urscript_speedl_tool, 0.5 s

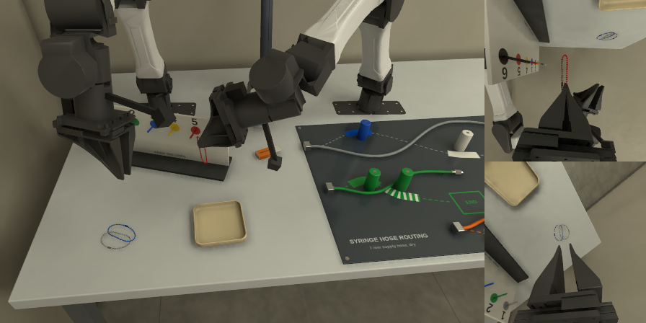R -195 402 416, -8 96 -28, -29 -29 -91, 16. L -71 422 511, -93 36 11, -16 -11 -98, 0. Camera 566, 0 67 74, 100 -1 0

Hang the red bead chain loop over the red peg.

speedl(in_tool([0.001, 0.006, -0.003, -0.02, 0.00, 0.01]), a=5) # right
rq_move(201) # right
speedl(in_tool([-0.005, -0.016, 0.034, 0.21, 0.57, 0.22]), a=5) # left
rq_move(255) # left
